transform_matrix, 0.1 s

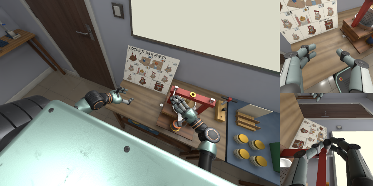R 448 -27 261, 51 86 -1, -4 3 100, 14, tips 0 -14 145, 12 17 146, -12 17 146. L 401 239 202, 68 -32 -66, -45 -89 -4, 54, tips 0 36 146, 12 -35 147, -12 -35 147. Base. Camera 114 29 798, 48 21 -85, 41 -91 0
right matrix: -0.857 -0.035 0.515 0.448 0.514 0.032 0.857 -0.027 -0.046 0.999 -0.009 0.261; gripper: 0.014; thumb: 0.000 -0.014 0.145; index: 0.012 0.017 0.146; middle: -0.012 0.017 0.146
left matrix: 0.572 -0.453 0.684 0.401 -0.325 -0.891 -0.318 0.239 0.753 -0.040 -0.656 0.202; gripper: 0.054; thumb: 0.000 0.036 0.146; index: 0.012 -0.035 0.147; middle: -0.012 -0.035 0.147
base: 0.000 0.000 0.000

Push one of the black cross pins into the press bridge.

right matrix: -0.856 -0.034 0.515 0.457 0.515 0.032 0.857 -0.027 -0.046 0.999 -0.010 0.261; gripper: 0.000; thumb: 0.000 0.011 0.132; index: 0.012 -0.004 0.138; middle: -0.012 -0.003 0.137
left matrix: 0.572 -0.453 0.684 0.401 -0.326 -0.891 -0.318 0.239 0.753 -0.041 -0.657 0.202
